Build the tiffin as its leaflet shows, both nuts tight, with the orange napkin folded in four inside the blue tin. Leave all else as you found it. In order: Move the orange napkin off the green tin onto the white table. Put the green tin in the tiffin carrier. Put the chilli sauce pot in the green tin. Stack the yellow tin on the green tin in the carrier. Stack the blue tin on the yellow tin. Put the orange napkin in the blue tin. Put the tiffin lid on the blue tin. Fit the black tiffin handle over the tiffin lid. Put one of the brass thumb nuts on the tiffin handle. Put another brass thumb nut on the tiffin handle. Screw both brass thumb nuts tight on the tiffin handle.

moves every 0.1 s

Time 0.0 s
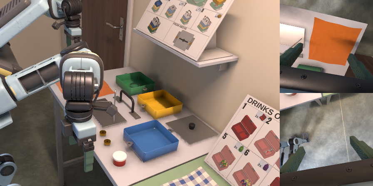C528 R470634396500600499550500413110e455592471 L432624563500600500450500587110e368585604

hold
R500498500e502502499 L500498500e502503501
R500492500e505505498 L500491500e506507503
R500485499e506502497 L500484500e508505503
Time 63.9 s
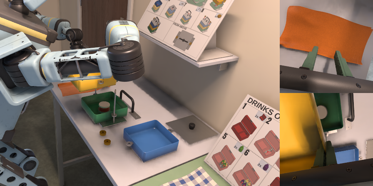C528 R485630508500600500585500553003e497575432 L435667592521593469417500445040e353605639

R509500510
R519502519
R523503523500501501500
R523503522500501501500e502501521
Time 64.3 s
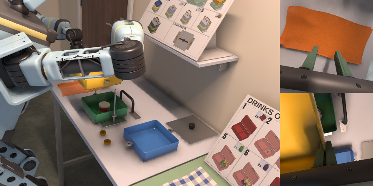C528 R492631514500600500585500552003e498576437 L435667592521593469417500445040e353605639

R520505519e501499519
R516508515e501502515
R509515509
R503520503
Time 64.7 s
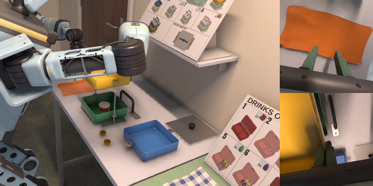C528 R499636520500600499585501552003e499577444 L435667592520593469417500445040e353606639

R500512500500500501500
R499504499
hold
hold
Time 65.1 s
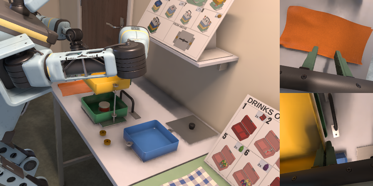C528 R499639520499600499585501552003e500579444 L435667592521593469417500445040e353606639

R499505500
R499512500
R500515499
R500514499
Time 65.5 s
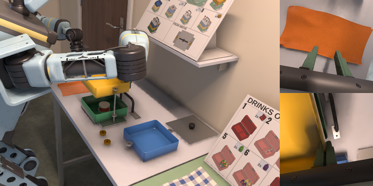C528 R500644520500600499585501552003e500581444 L435667592521593469417500445040e353606639

R499508500
R499502500
hold
hold
R500503500
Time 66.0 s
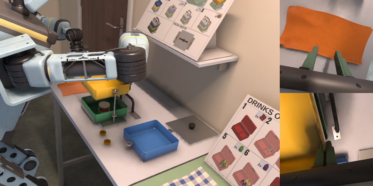C528 R499646520499600499585501552003e500582444 L435667592521593469417500445040e353606639

R500507500
R500509500
R500508500
R499505500
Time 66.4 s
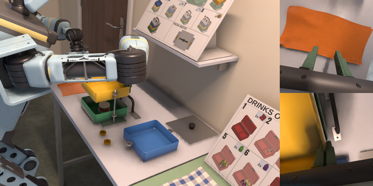C528 R500650520499600499585501552003e501584444 L435667592521593469417500445040e353606639

hold
hold
hold
R500513500
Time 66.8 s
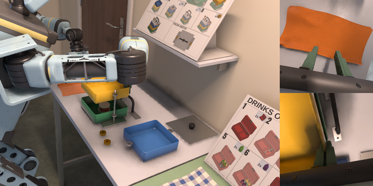C528 R499651520500600500585501552003e501584444 L435667592521593469417500445040e353606639

R500526500e501510502
R500529500e501512502
R500523500e501511501
R499518500e501509501
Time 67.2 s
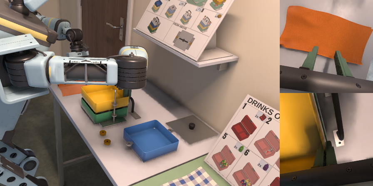C528 R499663520499600499585501552003e501589446 L435667592520593469417500445040e353606639

R499510500e500504501
R500504500
hold
hold
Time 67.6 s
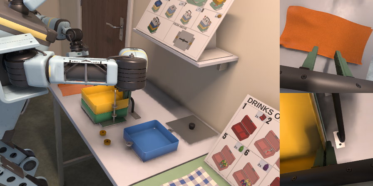C528 R499664520499600499585501552003e501590446 L435667592521593469417500445040e353605639

hold
R498501498500500501509
R497501496
R496501498
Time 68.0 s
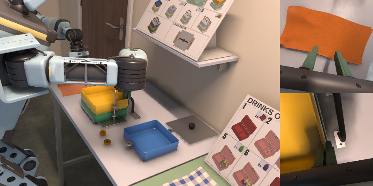C528 R499664520499600500585501552003e501590445 L435667592521593469417500445040e353605639

R496502501
R499501504500500500500
R503501505
R505501502
